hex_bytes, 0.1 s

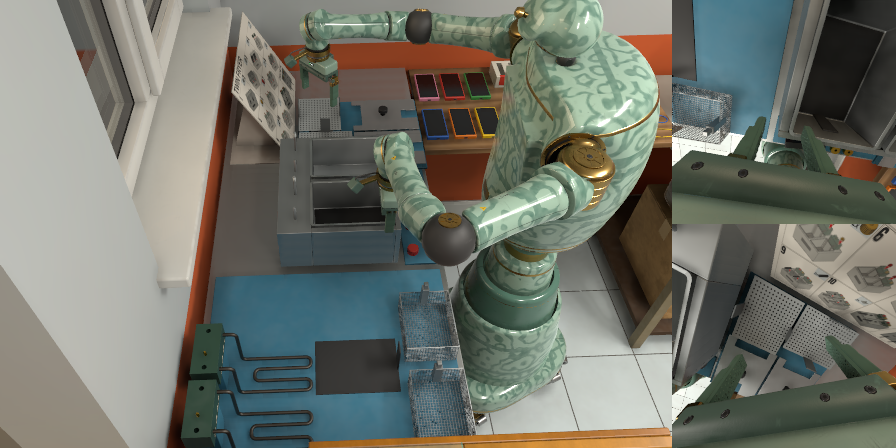R -58 1033 1418, 0 100 0, -68 0 73, 110. L 113 1045 942, 0 100 1, -3 -1 100, 50. Base. Camera 1226, -1 75 66, 100 1 0

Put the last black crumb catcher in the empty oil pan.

8008008008008008000008036CA8268008008008CA800800800
